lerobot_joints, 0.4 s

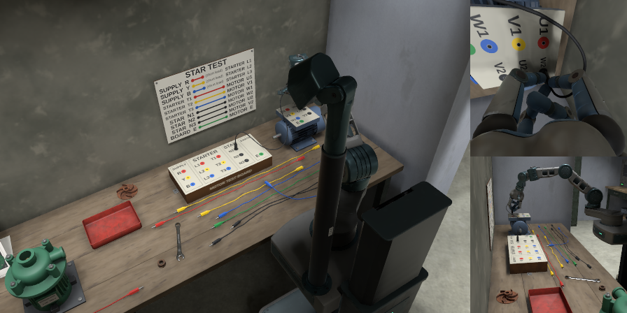R joints 58 -47 45 62 21 50 14, 707 -331 956, 31 -29 -90, 65 -63 43, 0, tips 0 -20 158, 12 0 152, 0 -23 99, -7 0 151. Torso joints 566. Base. Camera -532 624 2006, 67 -32 -67, -49 -87 -7
{"j1.pos": 57.7, "j2.pos": -47.5, "j3.pos": 45.0, "j4.pos": 61.6, "j5.pos": 21.2, "j6.pos": 49.8, "j7.pos": 14.5, "grip.pos": 0, "thumb_x.pos": 0.0, "thumb_y.pos": -20.1, "thumb_z.pos": 157.8, "index_x.pos": 12.2, "index_y.pos": 0.0, "index_z.pos": 152.5, "middle_x.pos": 0.0, "middle_y.pos": -23.4, "middle_z.pos": 98.5, "ring_x.pos": -6.9, "ring_y.pos": 0.0, "ring_z.pos": 151.3, "t1.pos": 566.0, "forward.pos": 0.0, "left.pos": 0.0, "turn_left.pos": 0.0}

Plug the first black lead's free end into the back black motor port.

{"j1.pos": 58.0, "j2.pos": -47.6, "j3.pos": 46.6, "j4.pos": 62.3, "j5.pos": 20.3, "j6.pos": 48.0, "j7.pos": 15.4, "grip.pos": 0, "thumb_x.pos": 0.0, "thumb_y.pos": -20.7, "thumb_z.pos": 157.6, "index_x.pos": -1.5, "index_y.pos": 0.0, "index_z.pos": 144.1, "middle_x.pos": 0.0, "middle_y.pos": -23.4, "middle_z.pos": 98.9, "ring_x.pos": 6.9, "ring_y.pos": 0.0, "ring_z.pos": 141.8, "t1.pos": 565.5, "forward.pos": 0.0, "left.pos": 0.0, "turn_left.pos": 0.0}
